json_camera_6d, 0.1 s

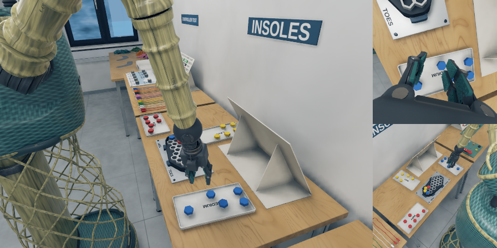R 50 187 791, 20 74 64, 95 0 -30, 48. Base. Camera 641, -4 -88 -47
{"arm": {"position": [0.050, 0.187, 0.791], "rotation": [0.219, -0.669, 0.711, 0.955, -0.002, -0.297], "gripper": 0.048}, "base": [0.000, 0.000, 0.000]}

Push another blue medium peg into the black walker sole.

{"arm": {"position": [0.033, 0.196, 0.765], "rotation": [0.225, -0.605, 0.764, 0.966, 0.034, -0.258], "gripper": 0.048}, "base": [0.000, 0.000, 0.000]}
